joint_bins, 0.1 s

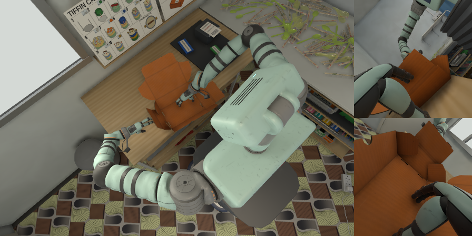R joints 82 49 -107 104 58 -20 34, 437 -72 777, 0 0 -100, 39 92 0, 73, tips 13 -4 105, 18 82 105, 3 82 105. L joints 72 54 -110 66 -8 84 19, 461 182 821, -9 -64 -77, 11 76 -64, 81, tips 13 9 104, 18 -86 105, 3 -88 106. Torso joints 243. Base. Camera 67 208 1764, 32 -17 -93, -66 -75 -9

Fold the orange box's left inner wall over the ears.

126 127 129 127 126 128 128 232 128 128 128 128 128 128 128 128 128 125 142 132 158 149 90 134 255 128 128 128 128 128 128 128 128 128 128 128 128 128
